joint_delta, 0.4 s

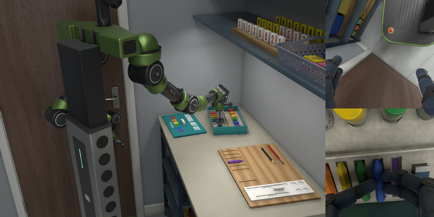R joints -9 43 45 29 -59 130, 743 -68 871, 0 0 -100, -64 -77 0, 7, tips 0 -13 128, 12 12 131, -12 12 131. L joints 1 -48 125 0 -104 -1, 128 222 768, 21 0 -98, -98 0 -21, 126, tips 0 75 145, 12 -74 147, -12 -74 147. Torso joints 652. Base. Camera -773 -1372 1857, 58 71 -41, 76 -65 -4

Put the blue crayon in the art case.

R500501491503507495493t500502500i500497499m500497499 B500500500
